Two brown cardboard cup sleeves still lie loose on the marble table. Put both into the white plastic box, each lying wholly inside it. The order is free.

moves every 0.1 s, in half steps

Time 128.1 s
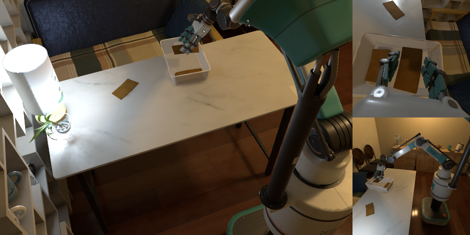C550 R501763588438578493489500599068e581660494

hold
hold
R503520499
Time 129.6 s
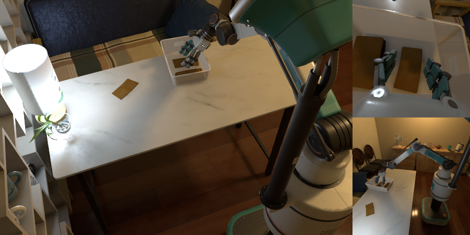C550 R502785588438578493489500599083e578673500

R493474495500498500500
R482450491499496502500
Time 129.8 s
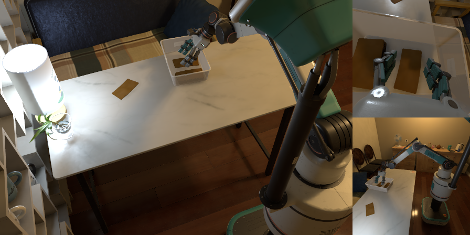C550 R500781588438578492488501599083e578672500

R467426485499496502500
R456408481501494503500
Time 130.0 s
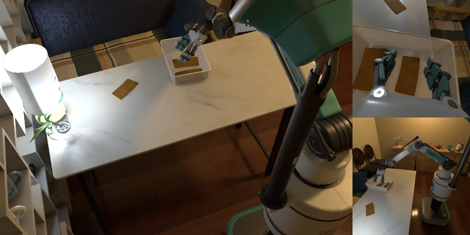C550 R496773586437577491486501599083e577668498

R438408472501490503500
R422422462499488504509
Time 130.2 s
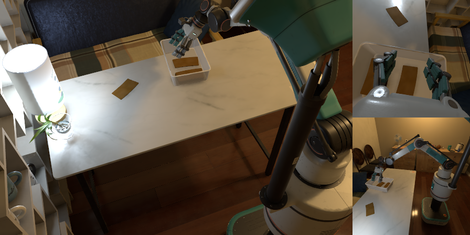C550 R490765584437577489483500599083e575663494

R408448455498486506500
R400472448500484506500
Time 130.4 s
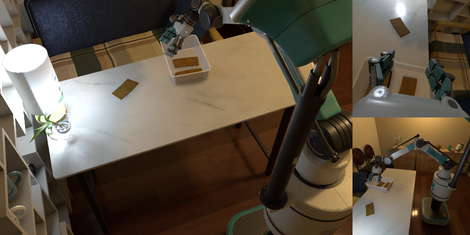C550 R477758578437576484476501597092e571663492

R400496443500484506500
R401514439499484504500
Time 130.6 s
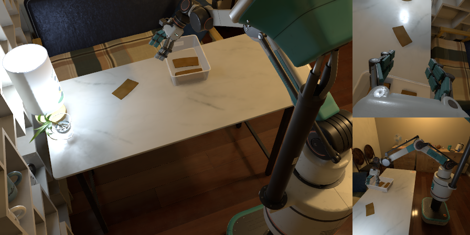C550 R466759572437575480470501595092e566665490

R408528438499484504500
R411538435500484504500
